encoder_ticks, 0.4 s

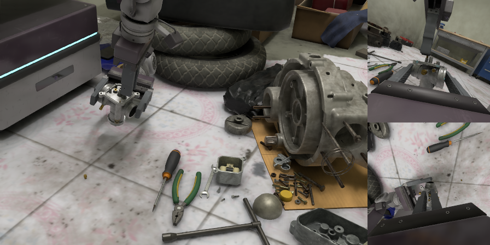R joints -11 79 44 12 72 -9, 493 -53 170, -28 14 -95, 22 -95 -21, 14. L joints -1 117 55 111 90 20, 462 -60 117, 35 -93 5, -92 -34 21, 94. Torso joints 41. Camera 986 -717 598, -40 75 -53, 87 49 3
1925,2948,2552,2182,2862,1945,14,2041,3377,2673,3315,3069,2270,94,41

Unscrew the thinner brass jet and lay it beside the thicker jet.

1927,2936,2576,2183,2850,2499,14,2041,3375,2674,3316,3069,2270,84,41
